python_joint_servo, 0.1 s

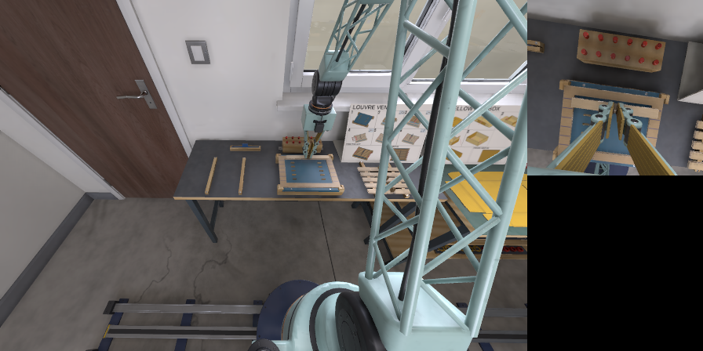R joints 1 34 116 -1 30 1, 708 -15 100, 0 -1 -100, -1 -100 1, 10. Torso joints 13. Base. Head 0 50. Camera 57 210 707, 64 0 -77, 0 -100 0
arm.servo_j([0.017, 0.596, 2.020, -0.021, 0.521, 0.009])
arm.gripper.move(0.010)
torso.move(0.013)
base.move(0.000, 0.000, 0.000)
head.move(0.000, 0.877)

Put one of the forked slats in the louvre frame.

arm.servo_j([0.016, 0.614, 2.026, 0.003, 0.496, -0.011])
arm.gripper.move(0.000)
